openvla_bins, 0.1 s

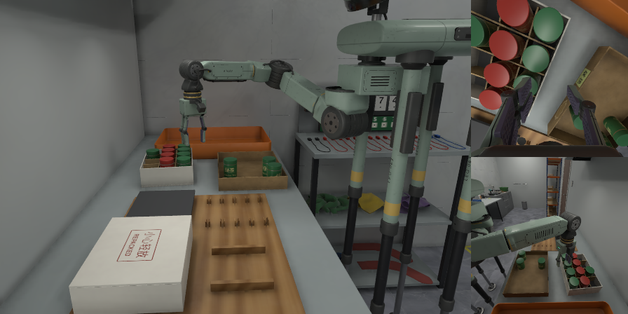R -152 -66 1240, 0 95 31, 86 -16 48, 57. Base. Camera 440, -1 -95 -30

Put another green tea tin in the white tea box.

147 129 127 127 138 131 121 128 128 128
